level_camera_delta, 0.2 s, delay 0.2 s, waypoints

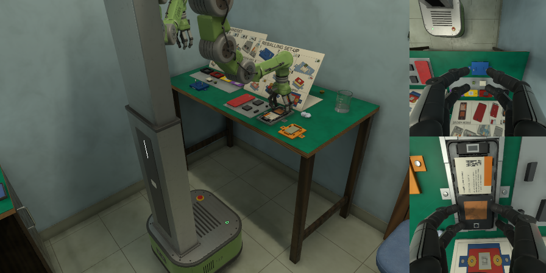R 326 752 1382, 1 100 2, -61 -1 79, 57, tips 19 -41 145, 18 32 145, -18 43 147, -18 -33 145. L -155 499 1736, 1 100 0, -60 1 80, 29, tips 18 23 146, 18 -23 146, -18 -22 146, -18 23 146. Base. Camera 1585, -4 54 84, 100 8 0

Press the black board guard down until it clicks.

R410490570498499501529t500490502i500520502m500509499r500480501 L504500502500501501501t500501500i500500500m500501500r500500500 B500500500
